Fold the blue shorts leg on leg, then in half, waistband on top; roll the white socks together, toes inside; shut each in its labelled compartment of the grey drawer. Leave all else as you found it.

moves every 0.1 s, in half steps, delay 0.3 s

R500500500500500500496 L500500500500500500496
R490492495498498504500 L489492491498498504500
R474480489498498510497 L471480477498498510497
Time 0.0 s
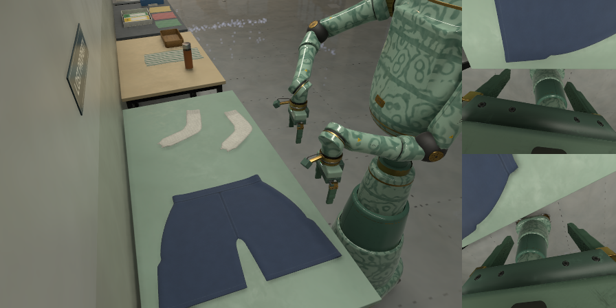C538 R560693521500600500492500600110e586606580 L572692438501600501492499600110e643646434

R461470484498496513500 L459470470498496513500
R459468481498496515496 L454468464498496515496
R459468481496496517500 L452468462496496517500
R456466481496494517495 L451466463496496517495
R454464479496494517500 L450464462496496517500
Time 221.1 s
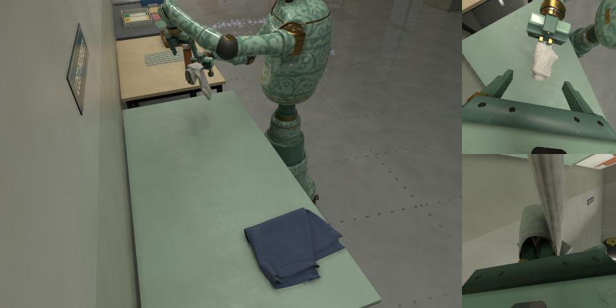C538 R446656604457509410590497456007e518677700 L443632599515594531591499459100e492605543

hold
hold
hold
hold
hold
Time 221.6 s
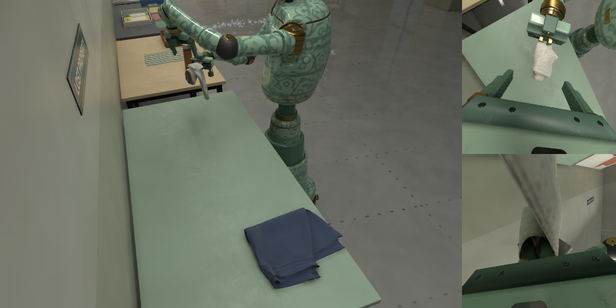C538 R446656604457509410590497456007e518677700 L443632599515594531591499459100e492605543

hold
hold
hold
hold
hold
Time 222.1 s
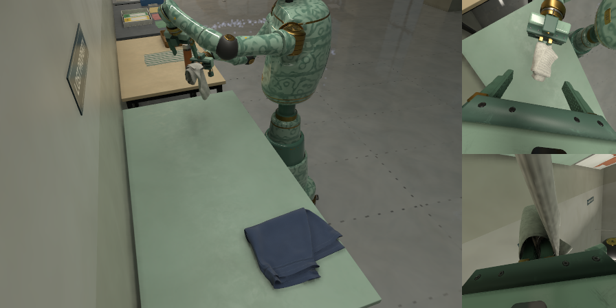C538 R446656604457509410590497456007e518677700 L443632599515594531591499459100e492605543

hold
hold
hold
hold
hold
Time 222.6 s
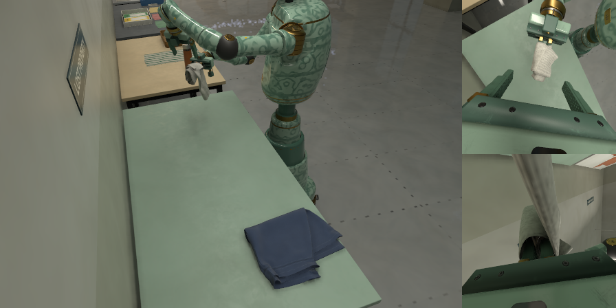C538 R446656604457509410590497456007e518677700 L443632599515594531591499459100e492605543

hold
hold
hold
hold
hold
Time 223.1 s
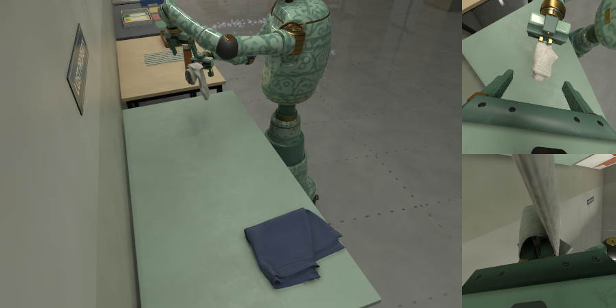C538 R446656604457509410590497456007e518677700 L443632599515594531591499459100e492605543

Re494494511
R503500500e483486523
R500502500e483484526
R487524501493504490500e495496510
R472548501485510481500e509508492
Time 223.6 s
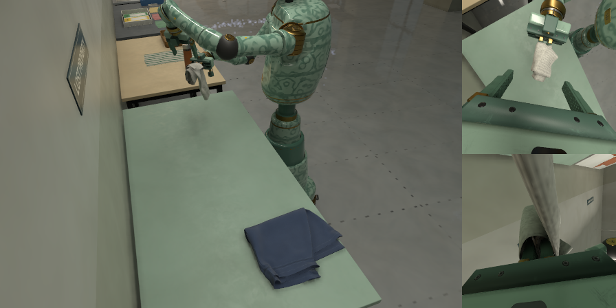C538 R446656604457509410590497456007e518676701 L443632599515594531591499459100e492605543

R466560504484514477500e515512484
R466562510486516478500
R465564518487518479500
R465562524488518481500
R465560526490520482500
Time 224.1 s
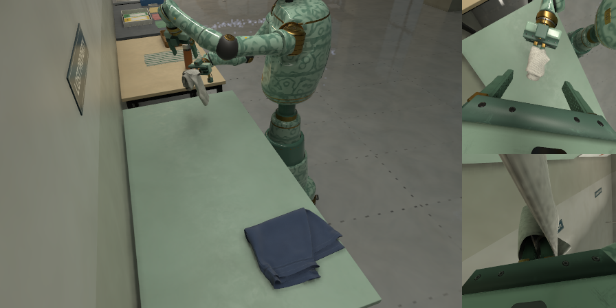C538 R440666604452507413586483451007e517675703 L443632599515594531591499459100e492605543

R464560532492520485500
R467558538492520488500
R470556541492522488500
R474544534489518485500
R483530523487512482500e497498503
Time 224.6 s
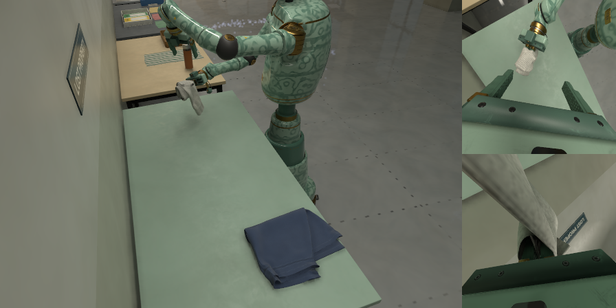C538 R430683611439508421572464440007e520678700 L443632599515594531591499459100e492605543

R491516514481508479500e499500501
R497506503477506478500
R500502500477504478500
R500500500477502478500
R500500500479502476500e501500499
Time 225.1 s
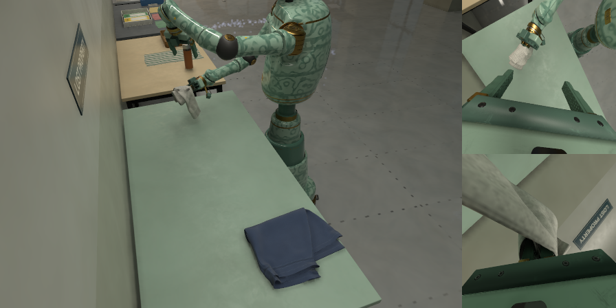C538 R425693619430509429558449436007e521678701 L443632599515594531591500459100e492605543

R500500500477504475500
R500498500476504476500
R501496499476502479500e478484523
R501498499477502478500
R500504506479504476500
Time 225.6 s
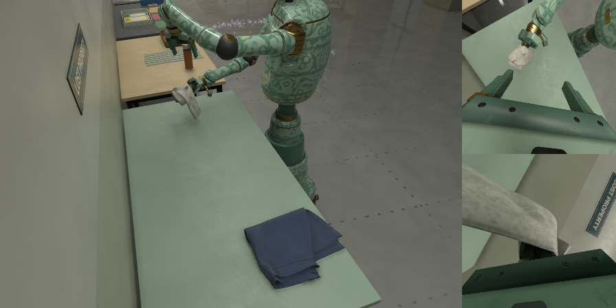C538 R424693619429509430539423450007e521679700 L443632599515594531591499459100e492605543

R501500501476504476500
R501500499476502476500
R501500499477502478500
R500500500477502478500
R500498500477502478500
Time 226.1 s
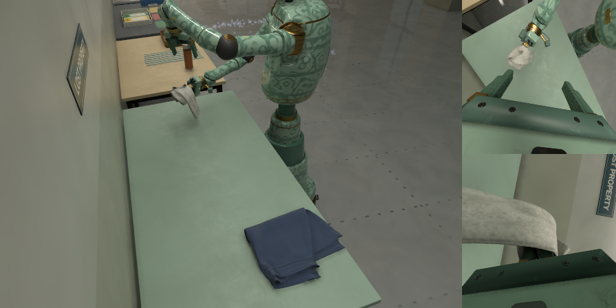C538 R425693619429509430519407469007e517676704 L443632599515594531591499459100e492605543

R503498500477502478500
R501498501477504478500
R500498500477504475500
R501500499477502475500
R501500501477502478500
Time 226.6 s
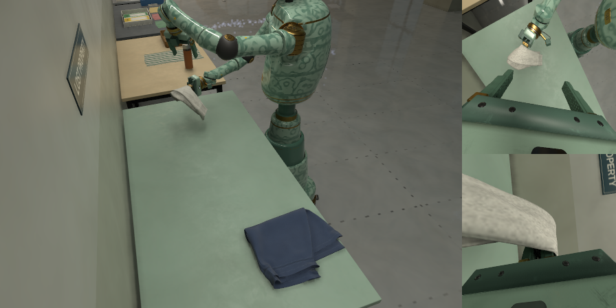C538 R425693619429509430497401490007e518676704 L443632599515594531591499459100e492605543

R501498501477502478500
R501496499477504478500
R509480492476508479500
R522460483475510482500
R531452483477512480500
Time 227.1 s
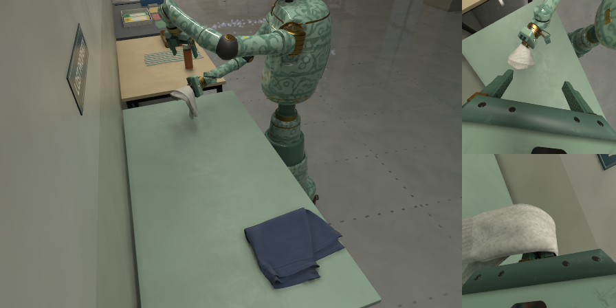C538 R425693619429509430477403510007e517675705 L443632599515594531591499459100e492605543

R535450485477512480500
R535450488477510480500e526518493
R536450489476510479500e527520489
R541452492476508479500e526518493
R543452497477508478500e532520487
